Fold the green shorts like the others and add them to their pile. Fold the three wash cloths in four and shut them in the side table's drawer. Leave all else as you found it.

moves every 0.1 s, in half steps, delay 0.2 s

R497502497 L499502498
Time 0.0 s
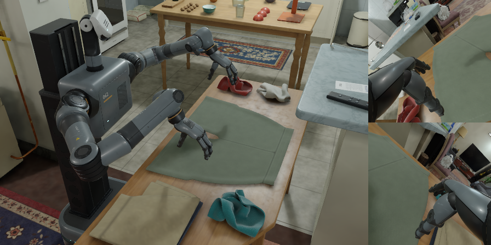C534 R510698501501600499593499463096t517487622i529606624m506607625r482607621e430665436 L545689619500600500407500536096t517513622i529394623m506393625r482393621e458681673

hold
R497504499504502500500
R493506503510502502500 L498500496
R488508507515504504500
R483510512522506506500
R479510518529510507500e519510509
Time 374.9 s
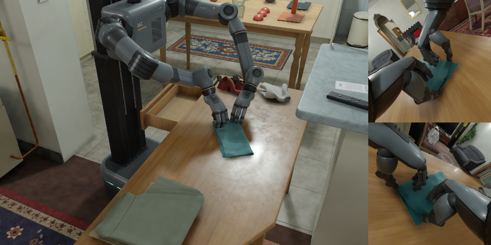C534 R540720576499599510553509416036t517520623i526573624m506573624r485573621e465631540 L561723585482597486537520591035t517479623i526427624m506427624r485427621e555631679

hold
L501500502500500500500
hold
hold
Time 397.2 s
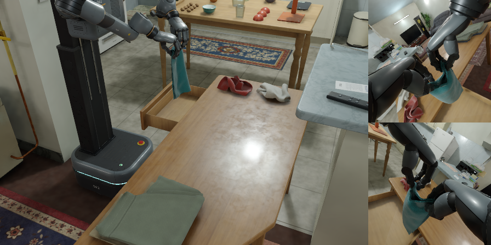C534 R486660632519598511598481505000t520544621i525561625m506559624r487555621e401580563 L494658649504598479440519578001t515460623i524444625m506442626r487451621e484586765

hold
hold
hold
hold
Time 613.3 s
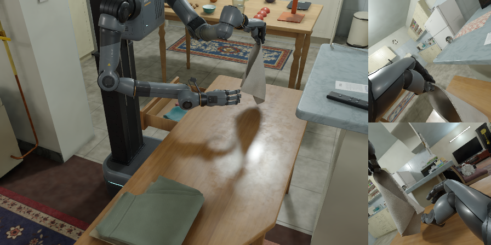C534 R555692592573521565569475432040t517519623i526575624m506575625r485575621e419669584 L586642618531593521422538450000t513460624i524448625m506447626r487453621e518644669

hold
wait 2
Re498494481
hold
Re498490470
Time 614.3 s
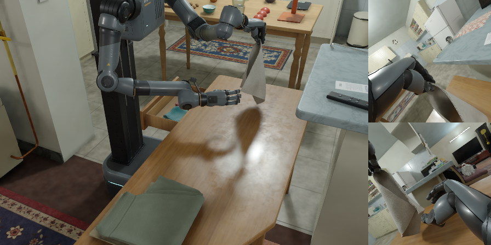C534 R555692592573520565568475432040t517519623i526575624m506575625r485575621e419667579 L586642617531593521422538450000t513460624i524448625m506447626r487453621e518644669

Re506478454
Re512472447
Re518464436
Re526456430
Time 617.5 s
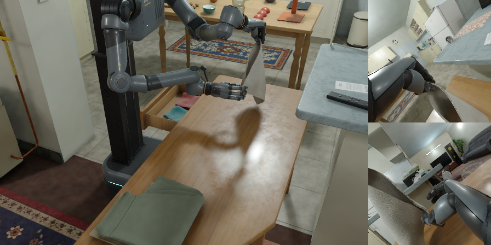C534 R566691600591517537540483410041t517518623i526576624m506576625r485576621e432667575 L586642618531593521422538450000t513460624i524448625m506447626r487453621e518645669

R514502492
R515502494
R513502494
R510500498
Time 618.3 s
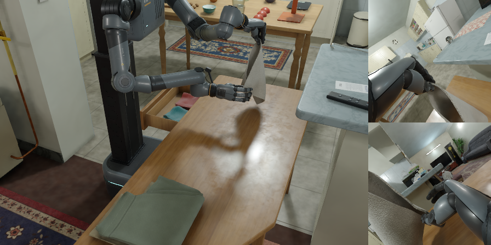C534 R571691597591517537540483410041t517518623i526576624m506576625r485576621e436667575 L586642618531593521422538450000t513460624i524448625m506447626r487453621e518645669

Rt500503500i500499500r500498500
Rt501511498i500495499m500497499
Rt500503500i500499500m500499500
R500500504t501509499i500495500m500496500r500497500
Rt499498501i500500501m500499501
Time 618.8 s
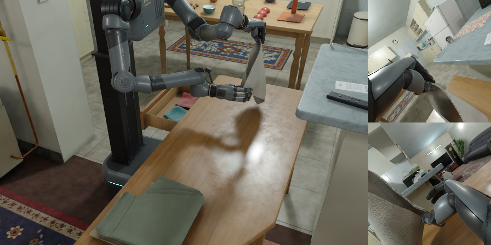C534 R571691597591517537540482410037t517521623i526574624m506575624r485575621e436667575 L586642618531593521422538450000t513460624i524448625m506447626r487453621e518645669

Rt500504500i500498500m500499500r500495500
R501502502t501514497i499492499m500495499r500495500
Rt500499500i500499500m500499500
Rt500505499i500495499m500496499r500496500
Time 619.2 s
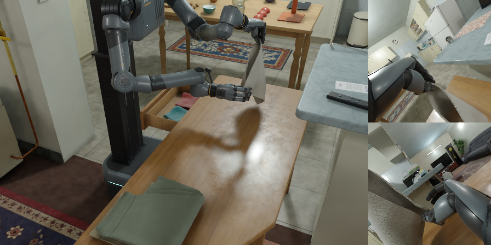C534 R571691597591517537540482410029t517526623i526571624m506573625r485571621e436667575 L586642618531593521422538450000t513460624i524448625m506447626r487453621e518645669

R502500504t499494502i500500501m500499501r500499500
Rt500499501i500499500m500499500r500497500
R502502504t501510497i500494498m500497499r500497500
Rt500500501i500499500m500499500r500499500
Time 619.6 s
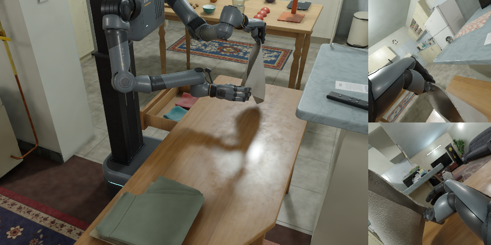C534 R571691597591517537540482410022t517530623i525567624m506569624r486567621e436667575 L586642618531593521422538450000t513460624i524448625m506447626r487453621e518645669

Rt501508498i500495499m500497499r500497500
Rt499495502i500503502m500500501r500500499
Rt500499500i500501500r500498500
R502502504t500506499i500498500m500498500r500498500
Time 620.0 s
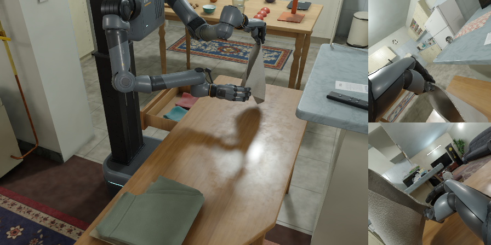C534 R571692597591517537540482410014t518534622i525563624m506567624r486564621e436667576 L586642618531593521422538450000t513460624i524448625m506447626r487453621e518645669

Rt500499501i500497500m500496500
Rm500495500r500499500
Rt500505498i500497499m500498499r500498500
Rt499500500i500499500m500499500r500498500
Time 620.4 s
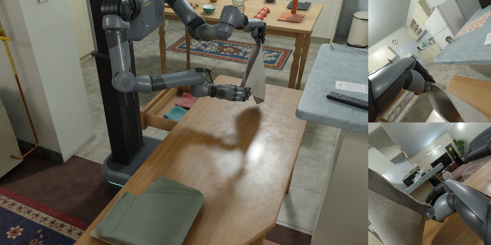C534 R571692597591517537540482410011t517536622i525563624m506565624r486562621e437667576 L586642618531593521422538450000t513460624i524448625m506447626r487453621e518645669

R500500504t500503500i500497500m500496500r500495500
R501502506m500497501r500495500
R499502507t500502501i500497501m500496501r500495500
R499502507t500503500i500496500m500495500r500495500
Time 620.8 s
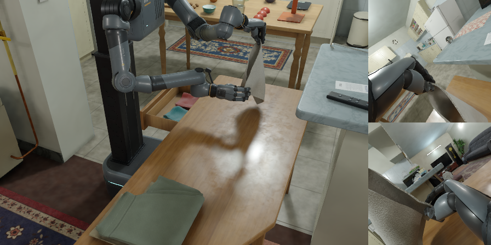C534 R571692598591517537540482410009t517536623i525561624m506562624r486560621e437667576 L586642618531593521422538450000t513460624i524448625m506447626r487453621e518645669

Rt500503500i500496500m500495500r500495500
Rt500504500i499494500m500494500r500495500
Rt500504500m500494500r500494500
Rt500505500i499494500m500494500
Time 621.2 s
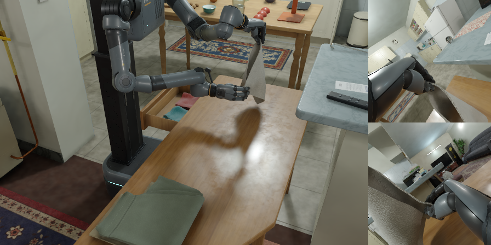C534 R571692599591517537540482410002t517538623i524557625m506556625r487553621e437668576 L586642618531593521422538450000t513460624i524448625m506447626r487453621e518645669

Rt500502500i499492499m500493499
Rt501512496i499492497m500495497
Rt503526490i499485494m500491495
Rt505538482i498479490m500488492
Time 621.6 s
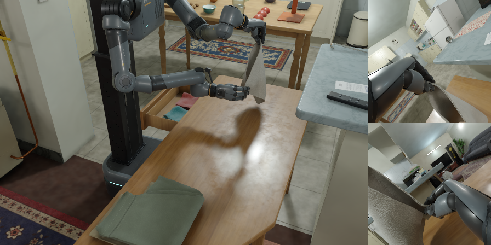C534 R571692599591517537540482410001t517536625i524554626m506553627r487548621e437668576 L586642618531593521422538450000t513460624i524448625m506447626r487453621e518645669

Rt505538481i498478490m500487493
hold
hold
hold
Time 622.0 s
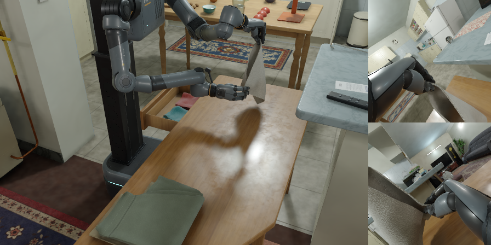C534 R571692599591517537540482410000t517539624i524552625m506553626r487548621e437668576 L586642618531593521422538450000t513460624i524448625m506447626r487453621e518645669

hold
hold
hold
hold
hold
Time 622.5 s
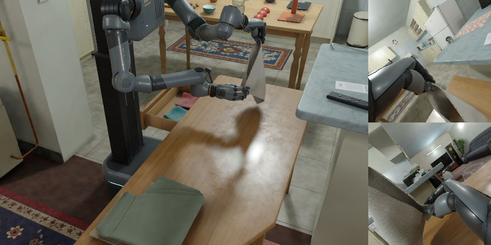C534 R571692599591517537540482410000t517539624i524552625m506553626r487548621e437668576 L586642618531593521422538450000t513460624i524448625m506447626r487453621e518645669

hold
hold
hold
hold
hold
hold
hold
hold
hold
hold
hold
hold
hold
hold
hold
hold
hold
hold
hold
hold
hold
hold
hold
hold
hold
hold
hold
hold
hold
hold
hold
hold
hold
hold
hold
Rt505536482
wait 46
R498498501496496500500 L500500504498504501500
R497496497492492501500 L500502509498508501500
R496494495488488503500 L497504512498512501500e508510523
R495492493486484502500 L496504515499514503500e510512528
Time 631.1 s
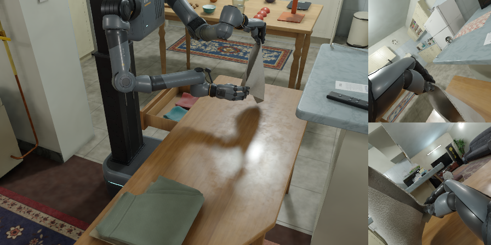C534 R571692599591518538541481411000t517539624i524552625m506553626r487548621e436667576 L586642618531593520422537450000t513460624i524448625m506447626r487453621e518645670

R497490493481480502500 L496504517497518503500e504516529
R495488493479480503500 L496506517497520503500
R494486492479480503500 L494506516497520503500
R494486492479478503500 L493506518499520503500
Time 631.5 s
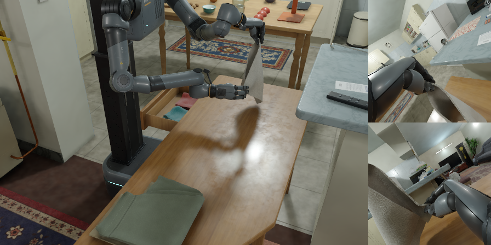C534 R570690597586524546551472419000t517540624i524552625m506553626r487547621e436663569 L585642620532593516416536459000t514460624i524448625m506447626r487453621e519648676

R496486491480478504500 L495506518499520503500
R497484493480478504500 L495508518497520503500
R498484495479478503500 L493508518497520503500
R498484495481478502500 L493508518497520503500
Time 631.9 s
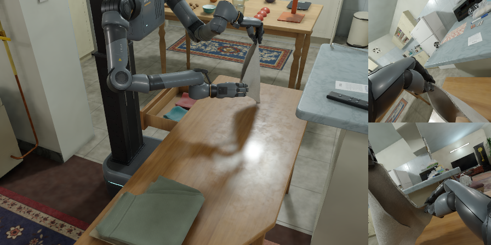C534 R568687595577533554563462432000t517540624i524553626m506553626r487547621e436656559 L584644623532594510410533472000t514460624i524448625m506447626r487453621e518653683

R498482495479478503500 L493508518497520503500
R497482497480478504500 L493510518497520503500
R498482496478480505500 L493510518496520502500e501512543
R499482498477482508500 L491510519498520501500e511504550
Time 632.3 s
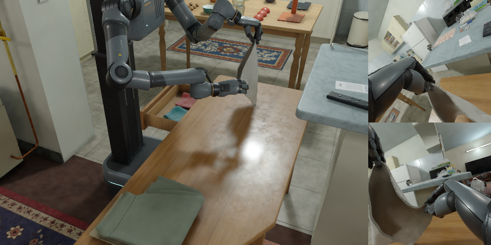C534 R567684594566545560575454452000t517540624i524553626m506553626r487547621e439644548 L582645626530595502406530487000t513460624i524448625m506447626r487453621e515659692

R500478500475482509500 L491512519499520503500e505506546
R499478498475482509500 L490512517497520503500e491512534
R498480496475482509500 L488512518497518503500e477518523
R499478498475482509500 L488512518497518503500e475518522
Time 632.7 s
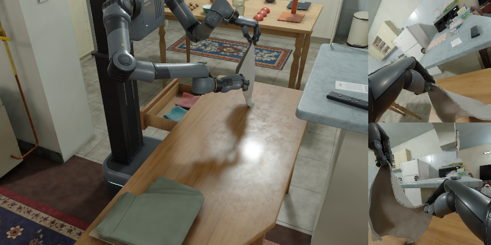C534 R567680594555558560582451471000t517541624i524553626m506553626r487547621e446628540 L580648630529596496404529501000t513460624i524448625m506447626r487453621e515661702

R497476499475482509500 L489514520497518503500
R500476500475480509500 L488514523499520503500
R500476500475480509500 L487514521499520503500
R500476500475482509500 L486516519497518503500
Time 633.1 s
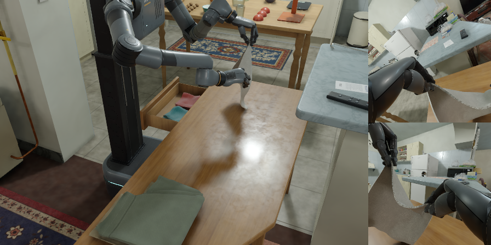C534 R566676593544571555588453491000t517541624i524553626m506553626r487547621e454610536 L577650633526596490405527513000t513460624i524448625m506447626r487453621e510664709

R499474498475484509500 L486516519497518503500
R500474500475482509500 L485516520497520503500
R501472502475482509500 L485518520496520502500
R501472502475482509500 L485518520496518502500
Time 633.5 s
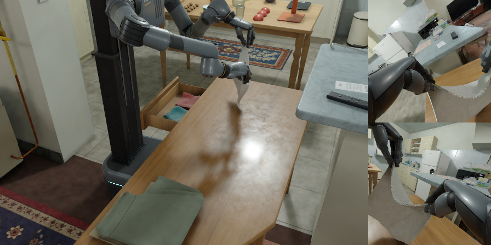C534 R565671592534581547590457508000t517541624i524553626m506553626r487547621e460596537 L574653636522596486407525525000t513460624i524448625m506447626r487453621e507666714

R501472502475482509500 L485518520499518503500
R501474502475482509500 L485518520499518503500
R501474502475484509500 L485520520497518503500
R502476504479486507500e511450526 L486518517497516503500
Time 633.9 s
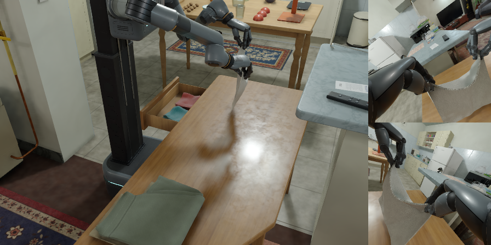C534 R565665592523591534590467530000t517541624i524553626m506553626r487547621e468575544 L570657640518597481411524539000t513460624i524448625m506447626r487453621e500667724

R502480505483488505500e503468516 L489514516499512503500
R502486504488492503500e503480512 L491510510498510501500
R501494502492496501500e501488506 L494506507
L499502503
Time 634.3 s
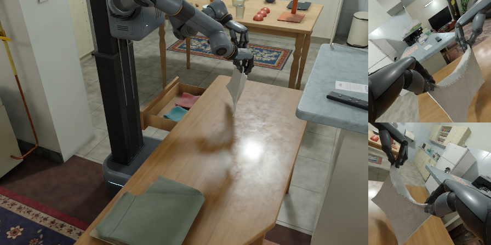C534 R565661592516596524588475541000t517541624i524553626m506553626r487547621e470567549 L567660643514597478415523548000t513460624i524448625m506447626r487453621e497667729

hold
hold
hold
hold
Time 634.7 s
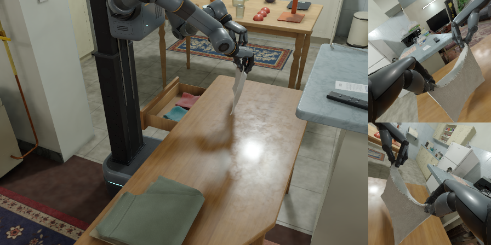C534 R565660592515597521587477544000t517541624i524553626m506553626r487547621e471565550 L567661643514596477416524549000t513460624i524448625m506447626r487453621e496667730

hold
hold
hold
hold
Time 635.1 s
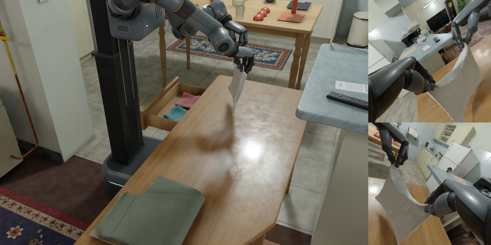C534 R565660592515597521587477544000t517541624i524553626m506553626r487547621e471565550 L567661643514596477416523549000t513460624i524448625m506447626r487453621e496667730

hold
hold
hold
hold
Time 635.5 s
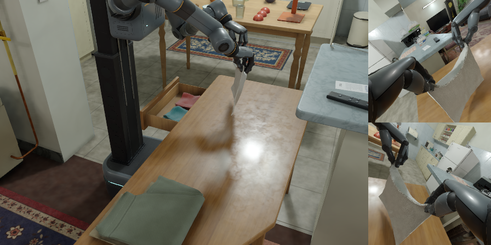C534 R565660592515597521587477544000t517541624i524553626m506553626r487547621e471565550 L567661643514596477416523549000t513460624i524448625m506447626r487453621e496667730

hold
hold
hold
hold
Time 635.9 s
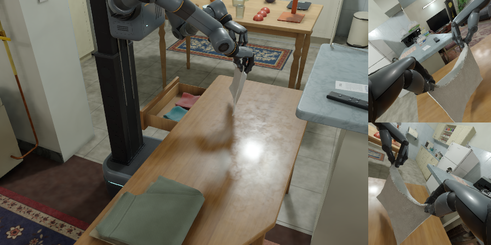C534 R565660592515597521587477544000t517541624i524553626m506553626r487547621e471565550 L567661643514596477416523549000t513460624i524448625m506447626r487453621e496667730

hold
hold
hold
hold
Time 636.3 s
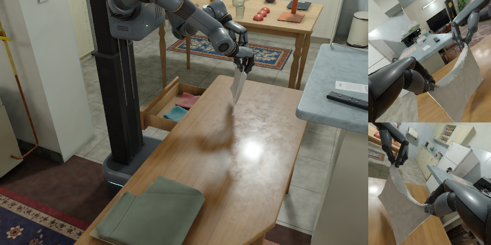C534 R565660592515597521587477544000t517541624i524553626m506553626r487547621e471565550 L567661643514596477416523549000t513460624i524448625m506447626r487453621e496667730

hold
hold
hold
hold
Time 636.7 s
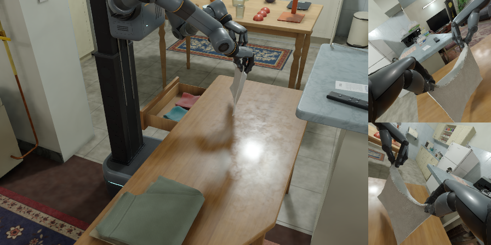C534 R565660592515597521587477544000t517541624i524553626m506553626r487547621e471565550 L567661643514596477416523549000t513460624i524448625m506447626r487453621e496667730

hold
hold
hold
hold
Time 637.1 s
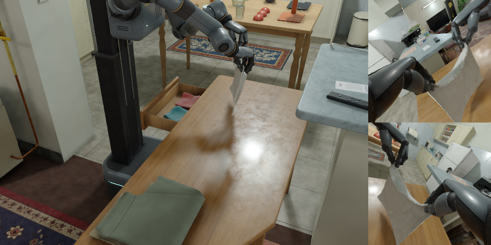C534 R565660592515597521587477544000t517541624i524553626m506553626r487547621e471565550 L567661643514596477416523549000t513460624i524448625m506447626r487453621e496667730

B498500500
B488500500
B473500500
B459500500
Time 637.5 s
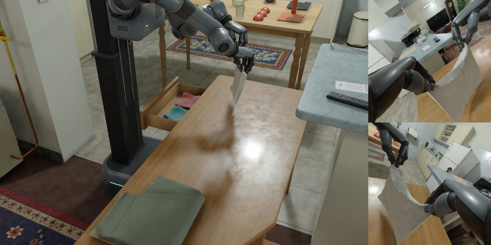C534 R564660592515597521587477544000t517541624i524553626m506553626r487547621e471565550 L566661643514596477416523549000t513460624i524448625m506447626r487453621e496667730

B452500500
B451500500
B459500501
B473500500
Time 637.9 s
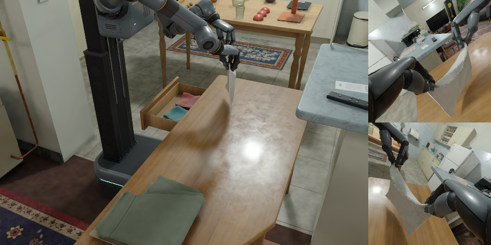C534 R544660600516597521587477544000t517541624i524553626m506553626r487547621e452565558 L546660651514596477416524549000t513460624i524448625m506447626r487453621e477667738

hold
hold
hold
hold
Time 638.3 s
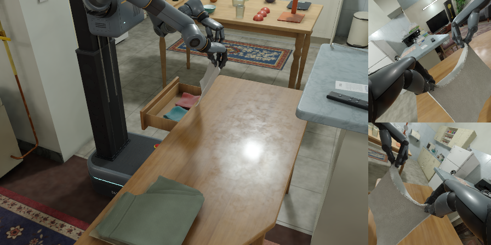C534 R538660602516597521587477544000t517541624i524553626m506553626r487547621e445565561 L540661654514596477416524549000t513460624i524448625m506447626r487453621e470667741

R495496504
hold
hold
hold
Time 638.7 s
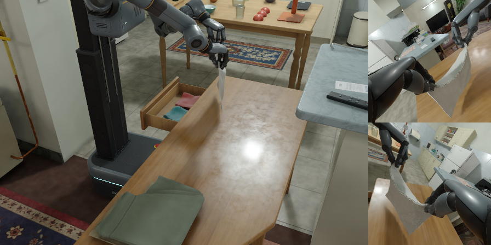C534 R539660602515597521587477544000t517541624i524553626m506553626r487547621e445565560 L540661654514596477416524549000t513460624i524448625m506447626r487453621e470667740

hold
hold
hold
hold
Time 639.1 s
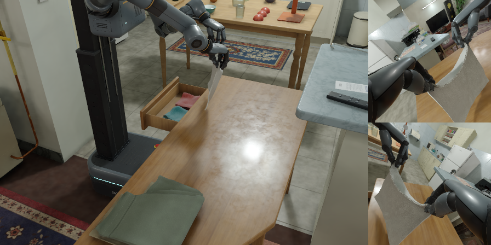C534 R539660602515597521587477544000t517541624i524553626m506553626r487547621e445565560 L541661654514596477416523549000t513460624i524448625m506447626r487453621e470667740

hold
hold
hold
hold
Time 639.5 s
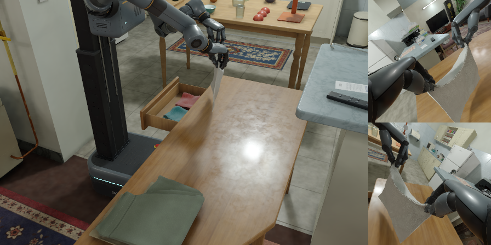C534 R539660602515597521587477544000t517541624i524553626m506553626r487547621e445565560 L541661654514596477416523549000t513460624i524448625m506447626r487453621e470667740

hold
hold
hold
hold
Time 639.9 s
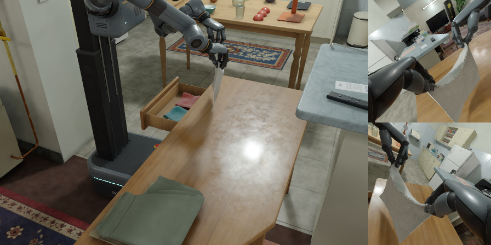C534 R539660602515597521587477544000t517541624i524553626m506553626r487547621e445565560 L541661654514596477416523549000t513460624i524448625m506447626r487453621e470667740

hold
hold
hold
hold
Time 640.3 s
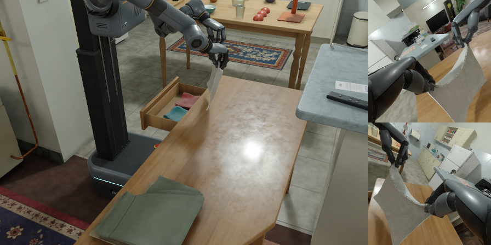C534 R539660602515597521587477544000t517541624i524553626m506553626r487547621e445565560 L541661654514596477416523549000t513460624i524448625m506447626r487453621e470667740

hold
hold
hold
hold
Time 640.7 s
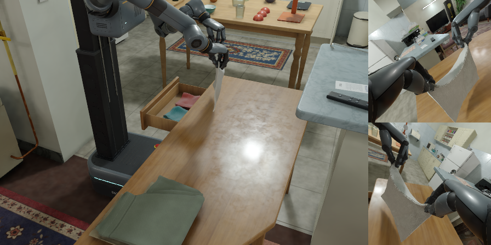C534 R539660602515597521587477544000t517541624i524553626m506553626r487547621e445565560 L541661654514596477416523549000t513460624i524448625m506447626r487453621e470667740

hold
hold
hold
hold
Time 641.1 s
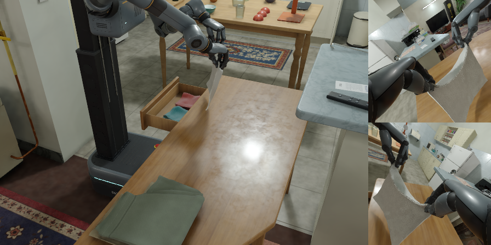C534 R539660602515597521587477544000t517541624i524553626m506553626r487547621e445565560 L541661654514596477416523549000t513460624i524448625m506447626r487453621e470667740

hold
hold
hold
hold
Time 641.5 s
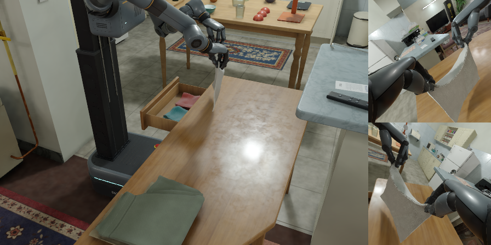C534 R539660602515597521587477544000t517541624i524553626m506553626r487547621e445565560 L541661654514596477416523549000t513460624i524448625m506447626r487453621e470667740

hold
hold
hold
hold
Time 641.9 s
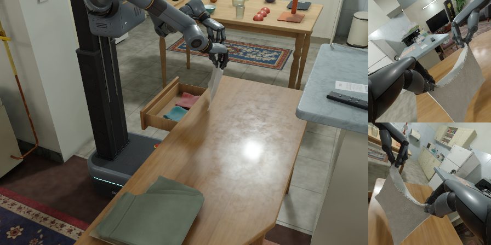C534 R539660602515597521587477544000t517541624i524553626m506553626r487547621e445565560 L541661654514596477416523549000t513460624i524448625m506447626r487453621e470667740

hold
hold
hold
hold
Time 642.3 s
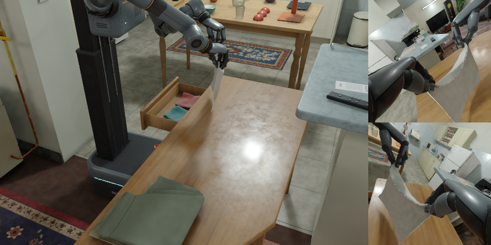C534 R539660602515597521587477544000t517541624i524553626m506553626r487547621e445565560 L541661654514596477416523549000t513460624i524448625m506447626r487453621e470667740

hold
hold
hold
hold
